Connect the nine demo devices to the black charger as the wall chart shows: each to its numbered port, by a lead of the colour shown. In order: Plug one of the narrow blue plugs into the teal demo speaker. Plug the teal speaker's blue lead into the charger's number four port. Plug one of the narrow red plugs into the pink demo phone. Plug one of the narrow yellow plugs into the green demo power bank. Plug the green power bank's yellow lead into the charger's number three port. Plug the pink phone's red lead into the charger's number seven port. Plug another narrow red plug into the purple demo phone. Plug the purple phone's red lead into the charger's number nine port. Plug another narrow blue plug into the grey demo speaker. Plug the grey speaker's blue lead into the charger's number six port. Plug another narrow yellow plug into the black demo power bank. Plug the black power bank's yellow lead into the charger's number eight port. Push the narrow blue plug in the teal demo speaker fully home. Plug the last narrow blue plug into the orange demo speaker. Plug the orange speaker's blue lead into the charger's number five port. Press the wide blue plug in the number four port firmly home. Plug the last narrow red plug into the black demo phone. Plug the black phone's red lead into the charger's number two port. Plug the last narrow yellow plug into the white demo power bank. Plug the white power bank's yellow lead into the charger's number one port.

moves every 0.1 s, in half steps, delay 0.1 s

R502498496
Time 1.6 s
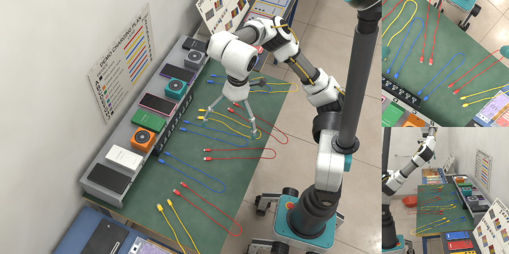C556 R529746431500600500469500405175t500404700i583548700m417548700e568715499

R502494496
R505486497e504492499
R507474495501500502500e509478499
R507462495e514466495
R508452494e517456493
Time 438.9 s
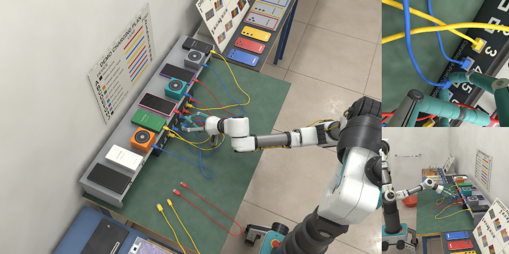C556 R487833484425555538451416525040t500554654i511505700m487505701e631802451

hold
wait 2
R496496498502498499500
R492496498503498498500
R488496501505496497500
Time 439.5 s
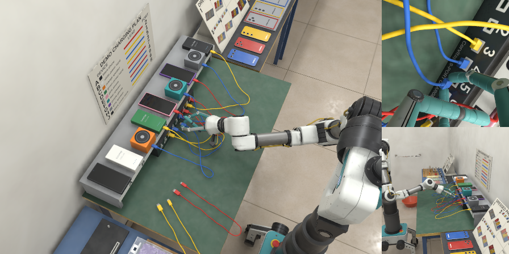C556 R487832484425555537451416524040t500554654i511505700m487505701e630802452

R487496502505498497500
R489496502
R492498503
R494500502
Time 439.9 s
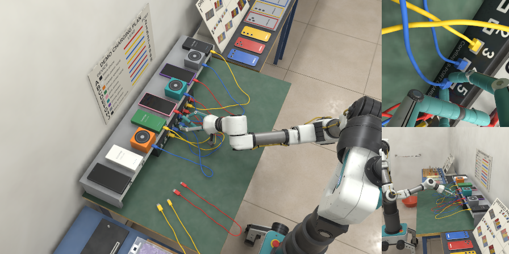C556 R485832484426555537449417522040t500554654i511505700m487505701e628802453

R492498503
R491498504
R489496505
R489496505
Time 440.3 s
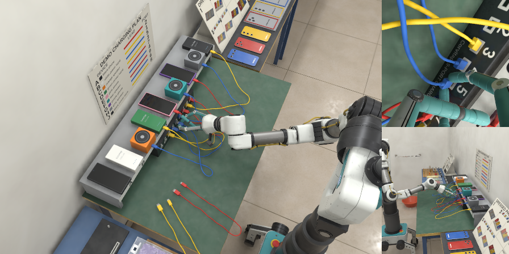C556 R483832485426555538449417522040t500553654i511504700m488504701e627802453

R486496505
hold
R492496503
R497496499
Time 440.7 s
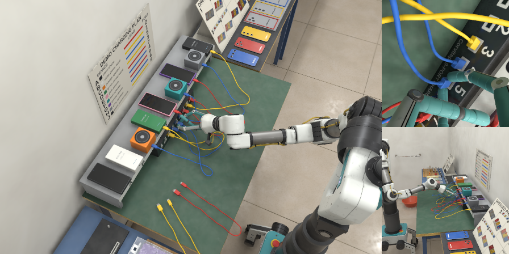C556 R482832486426555538449417522039t500553654i512503700m488502700e626802453

R502498499
hold
hold
hold
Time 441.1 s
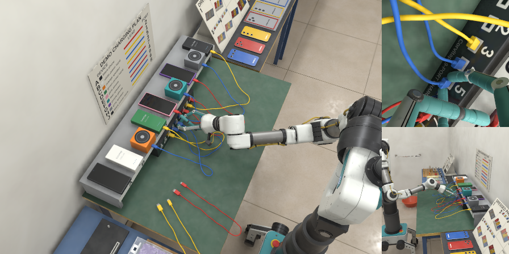C556 R483832485425555538449417522039t500553654i511503700m488503700e626802453

R499498498i507504500m493504500
hold
Ri507504499m493504499
Ri503502500m497503500
Ri499501500m501502500
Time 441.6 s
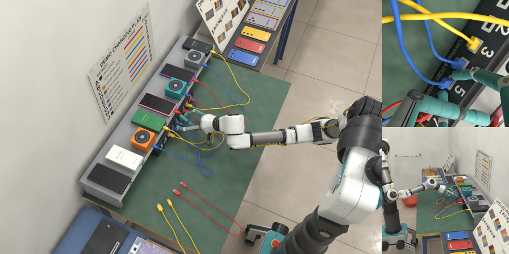C556 R482832485425555538449417522050t500554653i519508699m481507699e626802453

Ri497501500m503501500
Ri497501500m503501500
hold
hold
R510498493497500499500
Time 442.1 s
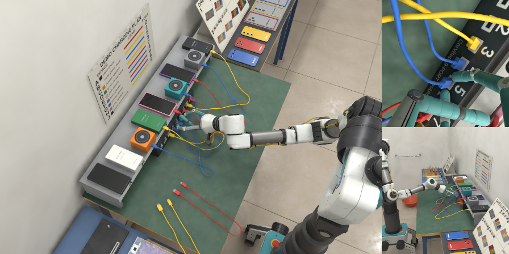C556 R482832486425555538449417522047t500554653i516509699m485508699e626802453

R519500489496502498500
R523502487493504497500
R521504488
R513502491
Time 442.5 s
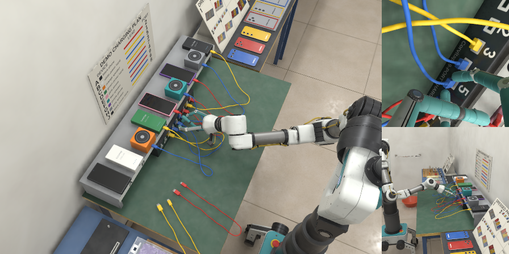C556 R486833484426557537449418525046t500553654i516509699m485509699e628802452

R508502494
hold
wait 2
Ri494497498m506497498
Ri494497498
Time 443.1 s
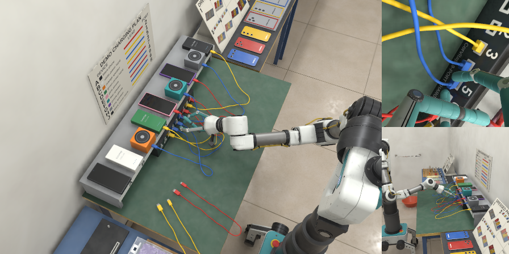C556 R487833484427557537449418525046t500553654i515509699m485509699e629802452

Ri495497499m506497499
Ri496498500m505497499
hold
Rm506498499
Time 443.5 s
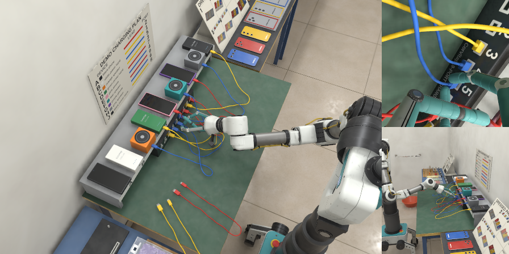C556 R487833484427557537449418525038t500553654i511505699m490505698e629802452

Rm506499499
hold
Rm505500499
Ri495500499
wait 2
R500496500
R498494504500498500500
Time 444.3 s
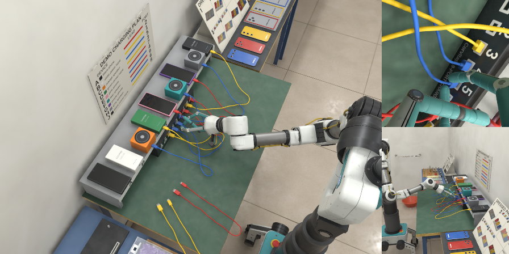C556 R487833484427557537449418525038t500553654i512505699m491504699e629802452

R496492505
R493492507500496500500
R490492507i495502499m504502499
R488492508i495504500m503503500
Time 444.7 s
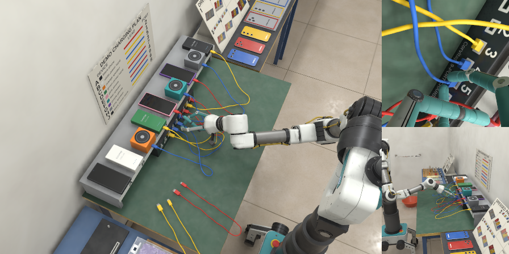C556 R486833484426557535448418525037t500553654i512502698m491501698e629801454

R486492507
R484490509
R482490510
R482492510
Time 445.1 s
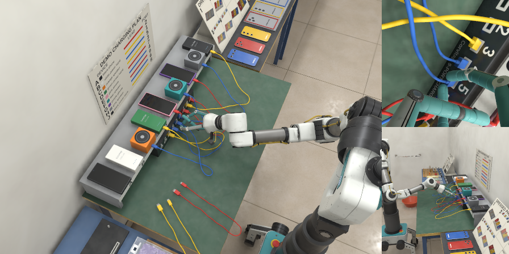C556 R485832485426558535448418525037t500553654i512500698m491500698e628801455

hold
R488494508i497507501
hold
Ri498508502
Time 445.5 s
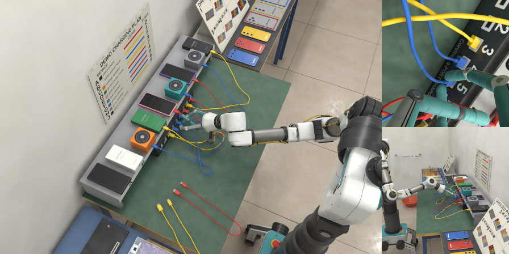C556 R484832485426558535448418525037t500553654i512498697m491499697e627801455

hold
Rm504507501
R492496503i499508502
R497500499
R504502495
R509504492
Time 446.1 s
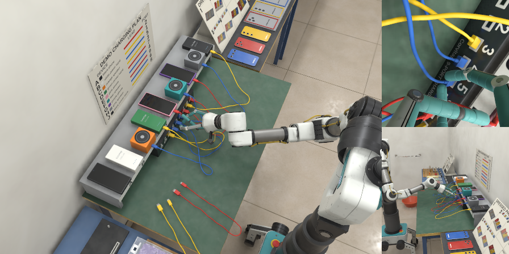C556 R485832485426558535448418525037t500553654i512501698m491501698e628801454

R509504492e511500502
Ri497502500m505501499e508498504
R503498493m506498498
Ri496500499
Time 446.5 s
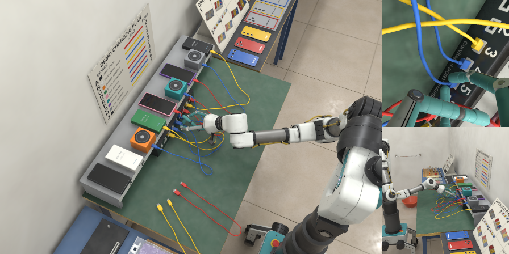C556 R486833485426557535448418525038t500553654i511505699m490505699e629801454

Rm505498498
hold
Ri508504500m493504500
Ri507503499m494503498
Ri508504500m495503498
Ri502502500m495504500
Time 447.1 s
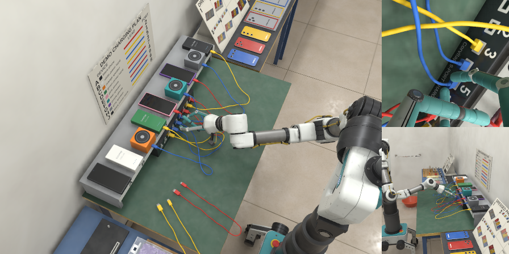C556 R486833484426557535448418525046t500553654i517508699m485507698e629801454

Ri500501501m497503502
Rm499502502
hold
hold
hold
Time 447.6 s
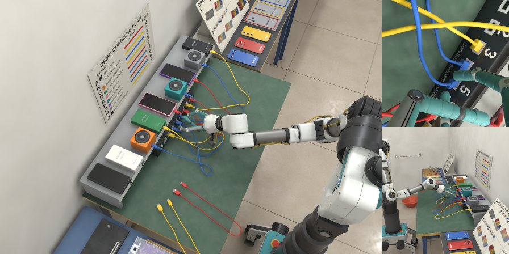C556 R486833484426557535448418525049t500553654i518510700m483510699e629801454

hold
R504484492
R509472484
R502474472
R493486461
R482498459
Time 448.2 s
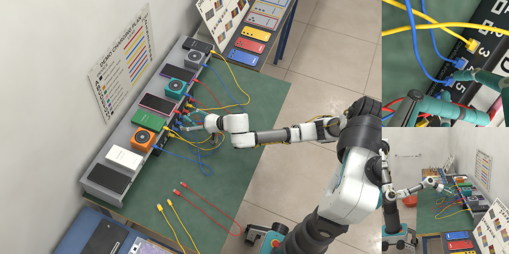C556 R486830481426557535448418525050t500553654i518510700m483510700e629802453

R478506464
R481514476
R485518489
R491518497
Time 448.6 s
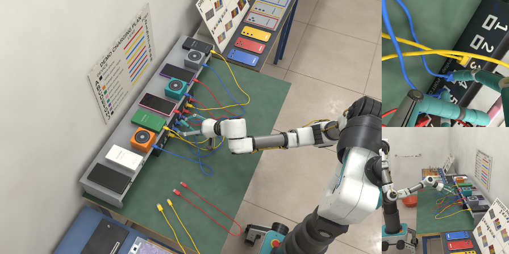C556 R483831476426557535448418525050t500553654i518510700m483510700e625803450

R494516499
hold
hold
hold
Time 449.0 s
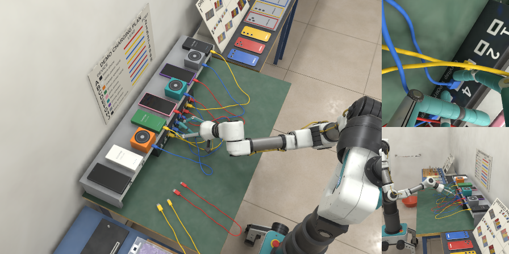C556 R482834476426557535448418525050t500553654i518510700m483510700e625804449

R501498497
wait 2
Ri494497499m506496499
hold
Ri494497499m506496499
Ri494497499m506497499
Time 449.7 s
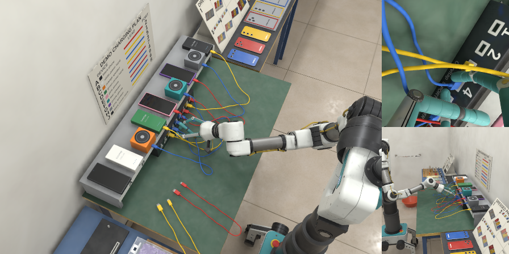C556 R482834476426557535448418525042t500553654i513507699m488507699e625804449

Ri494497498m506497498
Ri494497498m506497498
Ri493497498m507497498
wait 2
R497494499
R496492501
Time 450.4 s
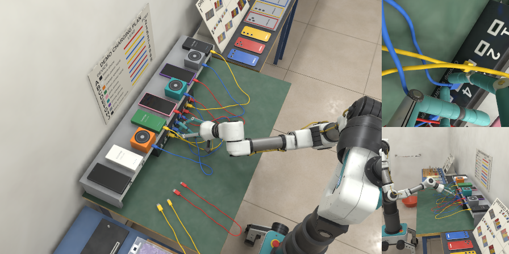C556 R482834476426557535448418524038t500553654i511505699m490505699e625804449

R492490503
R489490505i494500498m506500498
R486490507i494502499m506502499
R485490506i495504499m505504499
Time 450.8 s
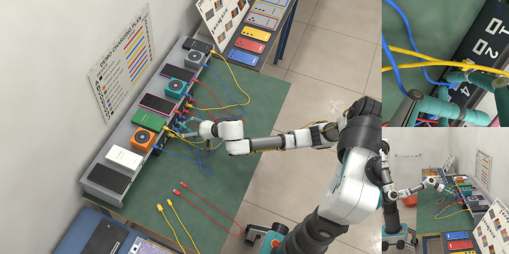C556 R481833477426558535448418525037t500553654i511501698m490500698e624803449

R485490506
hold
R489494505
hold
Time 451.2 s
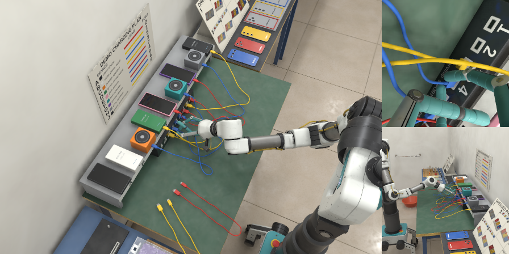C556 R480833477426558535448418525037t500553654i511498696m490498696e623803450

hold
R497498499
R503500498i496508501m504508501e508498504
R508502494e514500503
R512504492e516500501
R510502493
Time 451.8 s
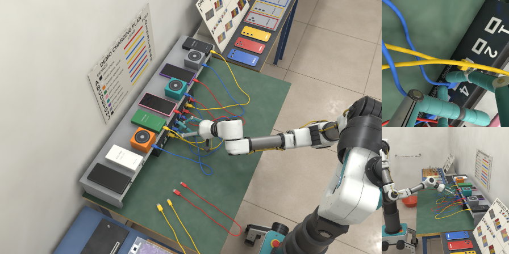C556 R481833477426558535448418525037t500553654i511503698m490503698e624803450

hold
Ri496499498m505499498
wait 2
Ri508505500m492505500
Ri507505500m493504499
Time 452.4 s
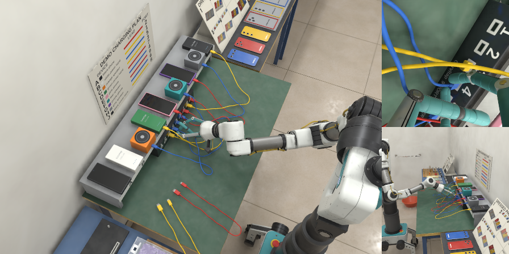C556 R482834476426557535448418525039t500553654i511506698m490506698e625803450

Ri508505501m492505500
Ri502501501m497502501
Rm499500502
Ri499499501m501499501
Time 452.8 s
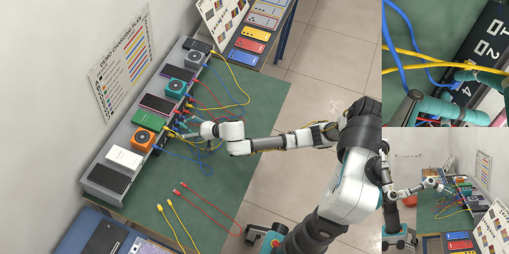C556 R482834476426557535448418525050t500553654i518510699m483510699e625803450

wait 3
R519484489
R537468480
R562450470
R575440461
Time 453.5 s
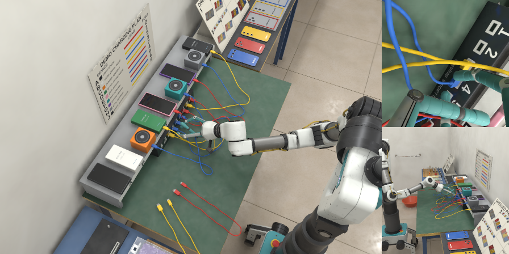C556 R486831474426557535448418524050t500553654i518510700m483510699e630803450

R579438446500502500500
R574444430500504500500e552504481
R549464406501506502500e526516453
R523486388501508502500e501528427
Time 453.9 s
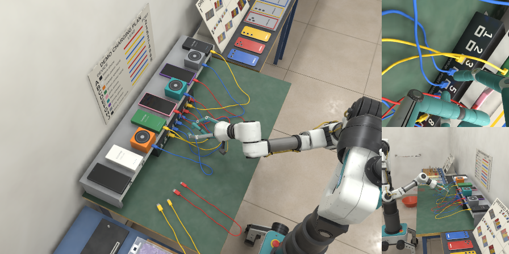C556 R499821465426557536449418525050t500553654i518510700m483510699e639804446

R501508374501510502500e479536403
R487516368501512502500e468534393
R482522367501512502500
R479524367501510502500
